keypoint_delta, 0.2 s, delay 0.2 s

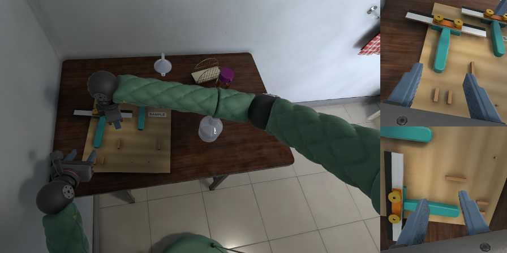R -191 747 406, 0 100 0, 38 0 -92, 40. L -287 766 276, 0 58 82, 100 0 0, 55. Base. Camera 906, 11 88 47, 99 -12 0

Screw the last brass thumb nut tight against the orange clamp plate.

done
